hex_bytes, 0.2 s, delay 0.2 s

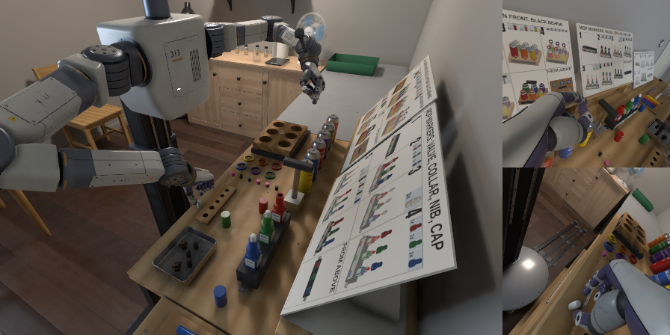R -173 554 590, 0 100 0, 34 0 94, 14, tips 15 27 125, 15 67 126, 6 44 74, -10 40 66, -21 39 59. L 159 317 805, -56 64 -52, -68 0 74, 0, tips 33 -78 95, 28 -110 121, 5 -40 64, -9 -38 59, -22 -37 55. Base. Camera 601, 0 60 80, 100 1 0

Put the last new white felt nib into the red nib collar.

7FA801870800800800D9E800800800800800800800800800800800800800800800800800800800800800FFF800800800800800800800800800800800800800800800800800800
